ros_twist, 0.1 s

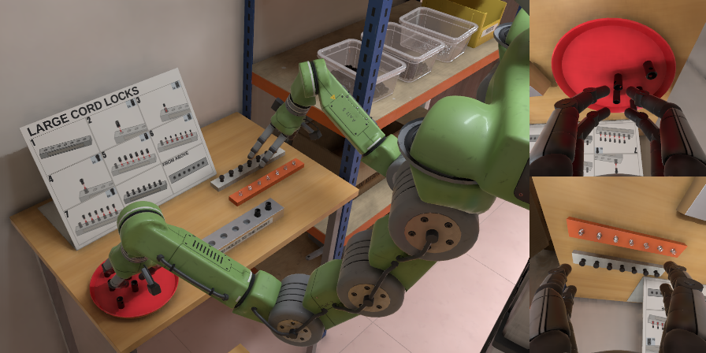R 591 -186 105, 39 2 -92, -6 100 0, 126, tips 18 -74 147, 18 74 147, -18 74 147, -18 -74 147. L 609 310 50, 42 -15 -89, 34 94 0, 22, tips 18 19 147, 18 -19 147, -18 -19 147, -18 19 147. Base. Camera -24 780 943, 42 -64 -64, -81 -58 4

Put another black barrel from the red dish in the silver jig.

right_twist: {linear: {x: 0.000, y: 0.000, z: 0.000}, angular: {x: 0.00, y: 0.00, z: 0.00}}
right_gripper: {position: 0.126}
right_thumb: {thumb_x: 0.000, thumb_y: 0.000, thumb_z: 0.000}
right_index: {index_x: 0.000, index_y: 0.000, index_z: 0.000}
right_middle: {middle_x: 0.000, middle_y: 0.000, middle_z: 0.000}
right_ring: {ring_x: 0.000, ring_y: 0.000, ring_z: 0.000}
left_twist: {linear: {x: 0.007, y: -0.003, z: -0.031}, angular: {x: 0.00, y: 0.00, z: 0.00}}
left_gripper: {position: 0.022}
left_thumb: {thumb_x: 0.000, thumb_y: 0.000, thumb_z: 0.000}
left_index: {index_x: 0.000, index_y: 0.000, index_z: 0.000}
left_middle: {middle_x: 0.000, middle_y: 0.000, middle_z: 0.000}
left_ring: {ring_x: 0.000, ring_y: 0.000, ring_z: 0.000}
cmd_vel: {linear: {x: 0.000, y: 0.000}, angular: {z: 0.00}}
